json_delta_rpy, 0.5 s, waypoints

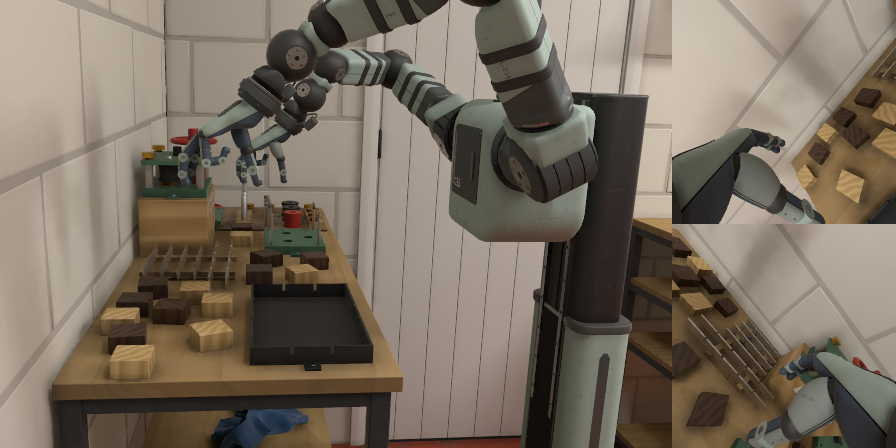R 478 -301 187, 0 0 -100, 100 0 0, 72, tips 13 -4 104, 20 79 106, 5 83 105, -9 34 56. L 540 154 254, 0 0 -100, -100 0 0, 81, tips 13 11 103, 20 -89 104, 6 -89 105, -8 -34 56. Base. Camera 488 1112 404, -12 -97 -22, -99 11 3

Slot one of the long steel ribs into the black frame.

{"right": {"position": {"x": 24.7, "y": 16.5, "z": -25.8}, "rotation": {"roll": -0.1, "pitch": -0.1, "yaw": 0.0}, "grip": 0.40, "thumb": {"thumb_x": 0.0, "thumb_y": 20.9, "thumb_z": 0.2}, "index": {"index_x": 0.0, "index_y": -21.1, "index_z": 0.0}, "middle": {"middle_x": 0.0, "middle_y": -21.6, "middle_z": 0.0}, "ring": {"ring_x": -0.1, "ring_y": 0.0, "ring_z": 0.3}}, "left": {"position": {"x": 0.8, "y": 0.7, "z": 0.4}, "rotation": {"roll": -0.1, "pitch": 0.0, "yaw": 0.0}, "thumb": {"thumb_x": 0.0, "thumb_y": -0.3, "thumb_z": 0.1}, "index": {"index_x": -0.4, "index_y": -0.1, "index_z": 0.0}, "middle": {"middle_x": 0.1, "middle_y": 0.0, "middle_z": 0.0}, "ring": {"ring_x": 0.0, "ring_y": 0.4, "ring_z": 0.5}}, "base": {"forward": -0.2, "left": -0.3, "turn_left": 0.0}}
